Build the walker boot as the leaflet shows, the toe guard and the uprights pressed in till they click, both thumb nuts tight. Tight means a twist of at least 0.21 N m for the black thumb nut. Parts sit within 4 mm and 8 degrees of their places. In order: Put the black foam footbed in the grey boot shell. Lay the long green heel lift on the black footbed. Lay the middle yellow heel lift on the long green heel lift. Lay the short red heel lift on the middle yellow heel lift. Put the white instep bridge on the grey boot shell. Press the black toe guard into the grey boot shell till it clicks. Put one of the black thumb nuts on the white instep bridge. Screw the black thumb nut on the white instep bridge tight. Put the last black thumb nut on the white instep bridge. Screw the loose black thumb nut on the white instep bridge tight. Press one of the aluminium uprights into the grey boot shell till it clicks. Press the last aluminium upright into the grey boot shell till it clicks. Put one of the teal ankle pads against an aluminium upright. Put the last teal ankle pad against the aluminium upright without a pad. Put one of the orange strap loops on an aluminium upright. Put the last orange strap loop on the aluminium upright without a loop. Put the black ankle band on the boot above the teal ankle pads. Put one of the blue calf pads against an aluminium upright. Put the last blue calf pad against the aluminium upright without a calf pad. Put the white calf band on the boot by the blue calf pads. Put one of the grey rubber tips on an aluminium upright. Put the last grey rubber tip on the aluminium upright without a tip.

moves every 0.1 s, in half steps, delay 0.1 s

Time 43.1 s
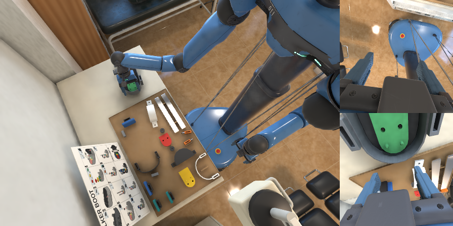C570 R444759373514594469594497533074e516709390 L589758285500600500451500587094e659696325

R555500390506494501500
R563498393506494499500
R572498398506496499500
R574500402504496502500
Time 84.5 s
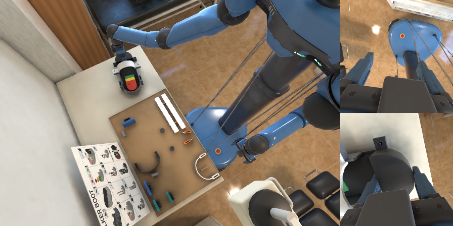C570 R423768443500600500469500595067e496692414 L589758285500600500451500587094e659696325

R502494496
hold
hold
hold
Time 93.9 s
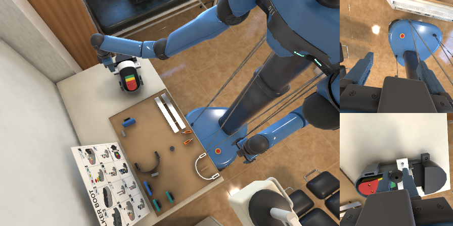C570 R413749412501600500469501595027e492692400 L589758286500600500451500587094e659696325

hold
hold
hold
R500512500
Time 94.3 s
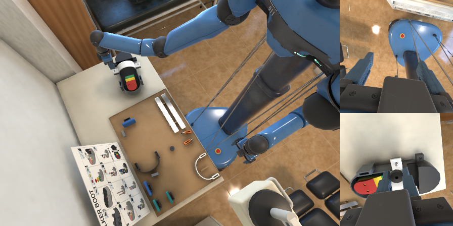C570 R413749415500600500469500595027e491691401 L589758285500600500451500587094e659696325

R500526500
R500534500
R498534500
R498526500
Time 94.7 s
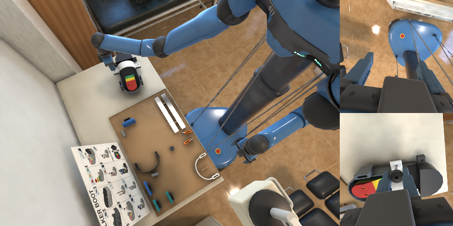C570 R413754415501600500469500595027e491690401 L589758285500600500451500587094e659696325

R500516500
hold
hold
R500500500
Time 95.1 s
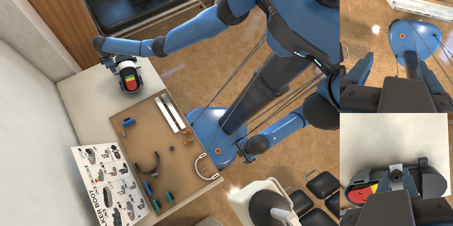C570 R412758415500600500469500595027e491690401 L589758285500600500451500587094e659696325

hold
hold
R500502500
R500508500
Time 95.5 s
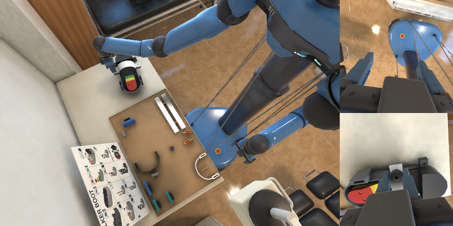C570 R412758415500600500469500595027e490690401 L589758285500600500451500587094e659696325

R500510500
R500508500
R500508500
R500508500
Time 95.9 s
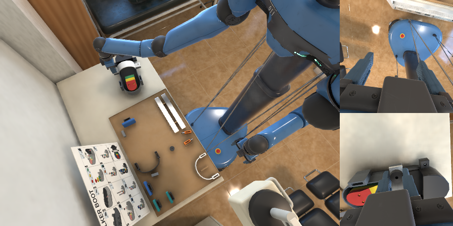C570 R412760415500600500469500595027e490689401 L589758285500600500451500587094e659696325

R500500500
hold
hold
hold
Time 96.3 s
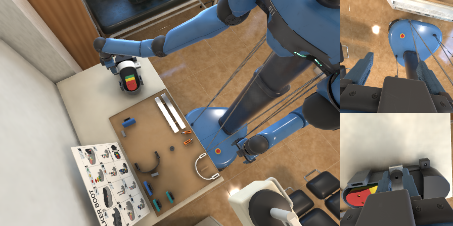C570 R412760415500600500469500595027e490689401 L589758285500600500451500587094e659696325

hold
hold
R500500500500500500515
R500500500500500500506
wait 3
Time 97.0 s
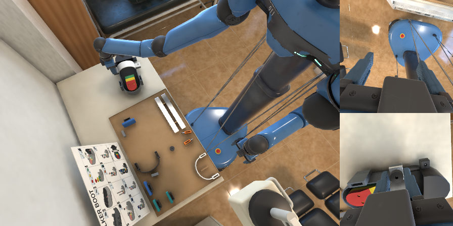C570 R412760415500600500469500595033e490689401 L589758285500600500451500587094e659696325

R500492500
R500482500
R502482500
R502488500500500500476
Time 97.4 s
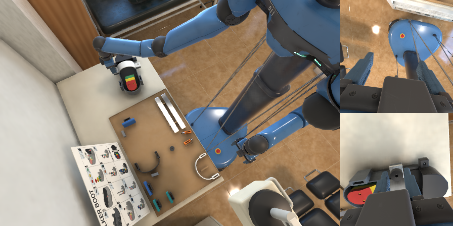C570 R412758415500600500469500595033e490690401 L589758285500600500451500587094e659696325

R500494500
hold
hold
hold
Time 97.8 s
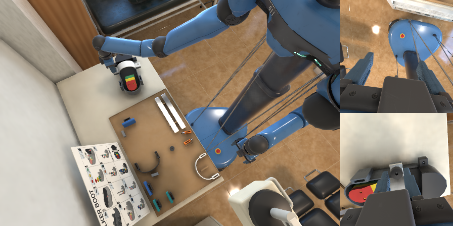C570 R412757415500600500469500595024e491690401 L589758285500600500451500587094e659696325

hold
hold
R500504500
R500512500
R500514500500530502500
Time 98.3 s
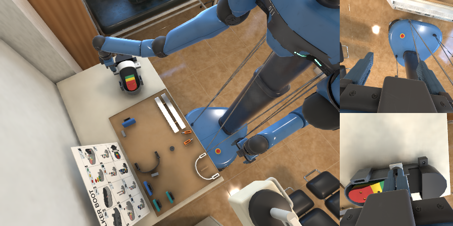C570 R412757415500600500469500595008e491690401 L589758285500600500451500587094e659696325

R500508500500574500500
R500508500500602500500
R500508500500612500500
R500508500498614500500
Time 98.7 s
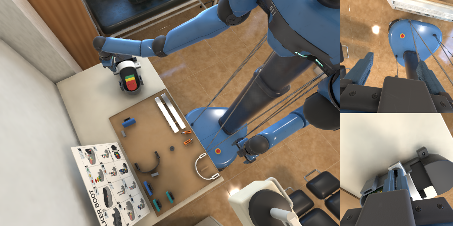C570 R412758415500600500515500599007e490690401 L589758285500600500451500587094e659696325

R502508500498612500500
R500508498500612500500
R500508498500614498500
R500508498500614500500
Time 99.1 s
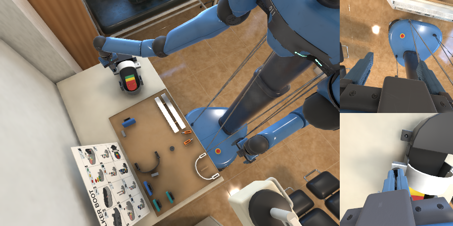C570 R412758415500600500584500553008e491690401 L589758285500600500451500587094e659696325

R500508498500612500500
R500508498498612500500
R500508498498612500500
R500508498500612500500
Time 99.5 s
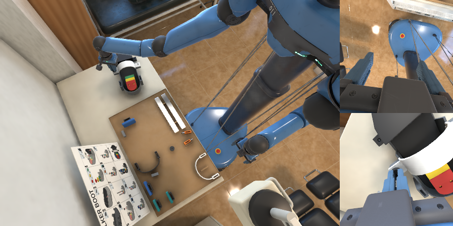C570 R413758415500600500596500471008e490690401 L589758285500600500451500587094e659696325

R500508498500612500500
R500508498500612500500
R498508498500612500500
R498508498500584500500
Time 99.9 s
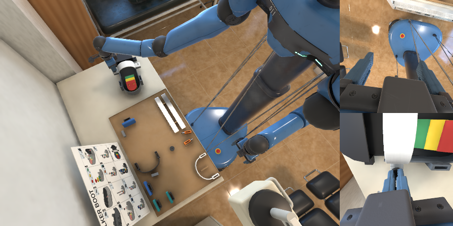C570 R413758415500600500542500409008e490690401 L589758285500600500451500587094e659696325

R498508498498538502500
hold
R500506498500502500500
hold
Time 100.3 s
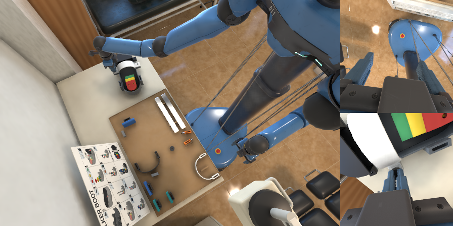C570 R413758415500600500505500400008e491690401 L589758285500600500451500587094e659696325

hold
R498502498
R498496498498492500500
R500496498500452500500
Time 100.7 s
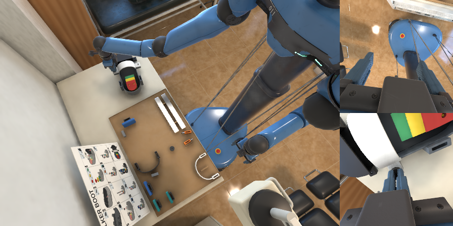C570 R413758415500600500505500400008e491690401 L589758285500600500451500587094e659696325

R500496500500410502500
R500498500500392500500
R500498502500390500500
R500500500500390500500
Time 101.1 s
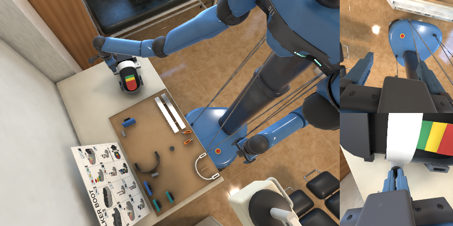C570 R412758415500600500566500425008e491690401 L589758285500600500451500587094e659696325

R500500500500390500500
R500500500500390500500
R502500500500390500500
R502500500500390500500
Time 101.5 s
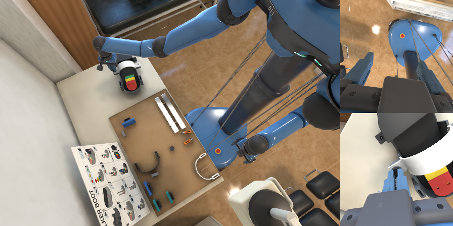C570 R412758415500600500600500500008e491690401 L589758285500600500451500587094e659696325

R500498500500388500500
R500498500500388500500
R500500500500390500500
R500502500500390500500
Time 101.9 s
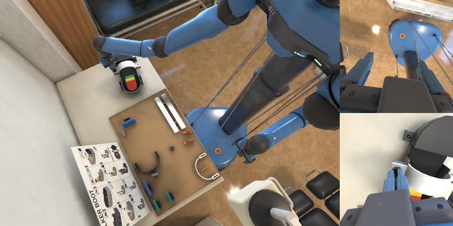C570 R413758415500600500566500575008e491690401 L589758285500600500451500587094e659696325

R500500500500390500500
R500498500500390500500
R500498500500390500500
R500500500500390500500
